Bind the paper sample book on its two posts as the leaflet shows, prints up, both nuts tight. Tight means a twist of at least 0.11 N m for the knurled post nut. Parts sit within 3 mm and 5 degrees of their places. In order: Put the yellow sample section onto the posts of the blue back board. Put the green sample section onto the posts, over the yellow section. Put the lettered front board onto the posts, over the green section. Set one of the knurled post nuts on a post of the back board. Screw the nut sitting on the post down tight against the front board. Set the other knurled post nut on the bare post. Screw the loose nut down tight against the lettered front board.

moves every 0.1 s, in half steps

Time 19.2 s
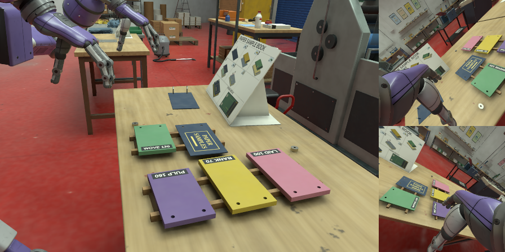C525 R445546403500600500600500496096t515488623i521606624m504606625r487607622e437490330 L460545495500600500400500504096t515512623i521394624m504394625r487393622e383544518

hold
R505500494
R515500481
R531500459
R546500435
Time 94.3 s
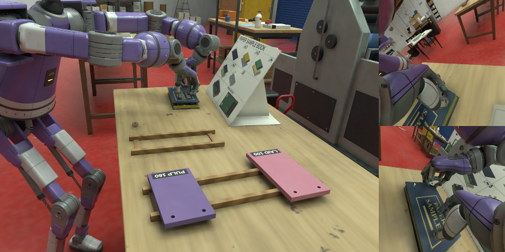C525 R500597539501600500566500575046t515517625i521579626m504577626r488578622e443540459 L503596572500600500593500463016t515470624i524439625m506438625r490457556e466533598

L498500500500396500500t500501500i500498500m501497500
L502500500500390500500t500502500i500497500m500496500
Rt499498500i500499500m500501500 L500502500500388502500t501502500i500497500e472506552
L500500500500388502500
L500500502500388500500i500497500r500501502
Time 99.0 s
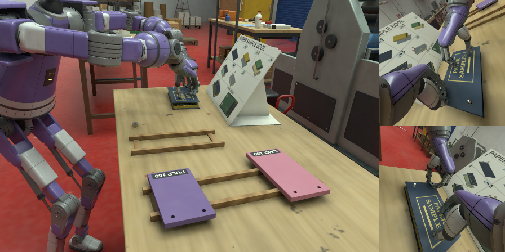C525 R500597539500600500566500575045t515517624i521577625m504576625r488578622e443540459 L502596573499600500430500571014t515467624i524439625m506439625r490458556e429534634

L500502498500582500500t501485495
L500500498500590500500e551494473
Ri500500501 L500500498498600500500t501484495m500507497
L500500498498608500500t501483495
L500502498500612500500i498507498m500508497
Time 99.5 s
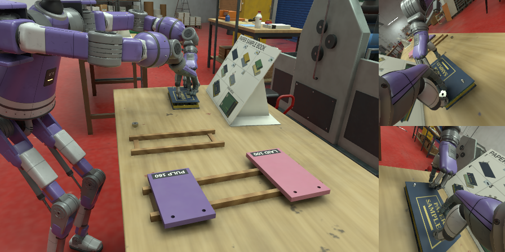C525 R500597539501600500566500575045t515517624i521576626m503577625r488578622e443540459 L502596573500600500507500600014t515468624i524439625m506439625r490457556e443533626

Rt500499500m501500500 L500500498500614500500e578502425
L499500496500614500500t501484495i499506498m499507497
L498502498502614500500e570498416
Ri500502500 L498502498502616500500t500486495i499505498m499506497
L498500498502614500500i499504499m500505498
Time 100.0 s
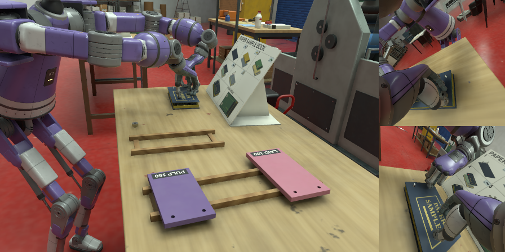C525 R500597539501600500566499575045t515516624i521576626m504577625r488578622e443540459 L503596573500600499590500544014t516468624i524440625m506439624r490457556e461534606

L498500498502614500500e533490442
L500500498502614500500t500483494
Rt501500500 L500500498502610500500t500482494i499506498m500506498
Ri500503500 L498500500502574500500
Rt501500501 L498500500502528498500i499507497
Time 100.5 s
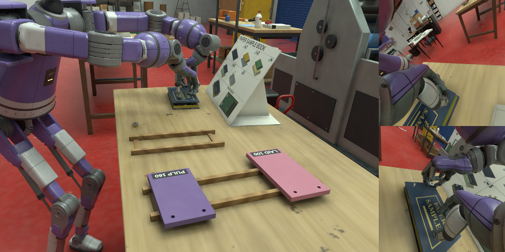C525 R500597539501600500566499575046t515516624i521576625m504577625r488578622e443540459 L502596572499600498590500456014t516468624i523439625m506439625r490457556e466532597

L500500500502506498500
hold
Rt501500500 Lt500487496i499506498m500505497
L500502502502498500500t500495499i500503500m500502499
L500502502502488500500t500501500i500499500m500499500
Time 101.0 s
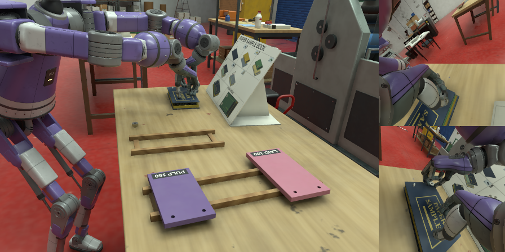C525 R500597539500600500566500575046t515517625i521577625m504577625r488578622e443540459 L502596572499600499589500454014t516468624i524438625m506439625r490457556e466532597

L500502502502452498500t500501500e497502506
L500504502502414498500t500502500i500498500m500498500
L500502502500394500500t500502500i500497500m500498500
Ri500501500 L502500502500388500500t500503500i500497500m500497500e477508545
L502500502500388500500
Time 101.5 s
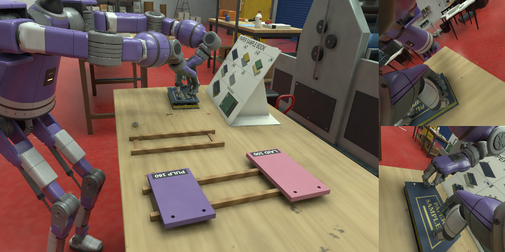C525 R500597539500600500566500575046t515517624i521577625m504577625r488578622e443540459 L502597572500600500597500526021t516472624i524435625m506436625r490457556e463534603

Ri501500500 L502500502500388500500m500498500
Rt501500500 L502500502500390500500t500501500i500499500m500498500r500502504e444496576
L500500502500388500500r500501505
L500500500500388500500i500499500r500501505
Ri500500501 L500500500498386500500t499501500r500501506
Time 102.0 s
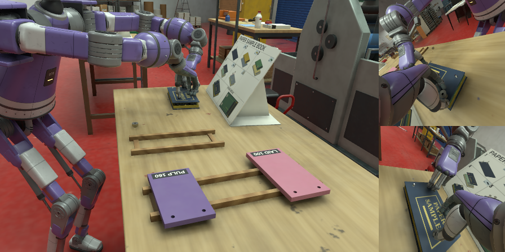C525 R500597539500600500566500575046t515516624i522577625m504577625r488578622e443540459 L502597573499600501528500596025t516473624i524433625m506433625r490458560e447534622

Rt500501500 L500500500498394498500
L500500500500400498500r500501504
Ri499500500 L500500500500406498500r500501502
L500498500500416498500
L500498500498420500500
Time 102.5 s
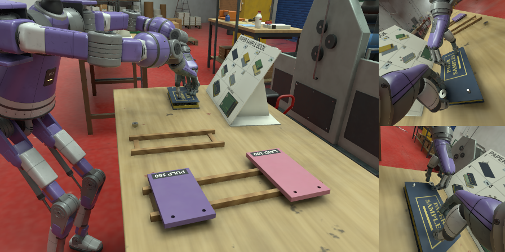C525 R500597539501600500566499575046t515516624i521577626m504577625r488578622e443540459 L502597573499600501442499582026t515474624i524433625m506433625r490460566e430534634

L500500498498424500500
L500502498500422500500
L502500498500422500500
L502500498500416500500
L502500500500406500500e540496480
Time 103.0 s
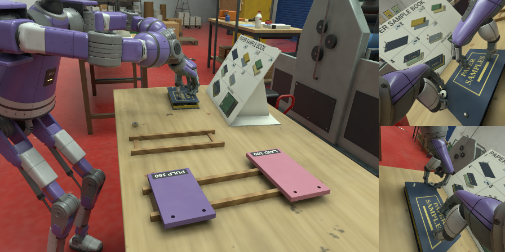C525 R500597539501600500566500575046t515516624i521577625m504577625r488578622e443540459 L502597572499600500403499523026t515474624i524433625m506433625r490460566e429534634

L504500501500400498500
L504500501502394498500e576490453
Rt501502500 L502502500502390500500
L504498501502386500500
Ri500499500 L502500500502410502500
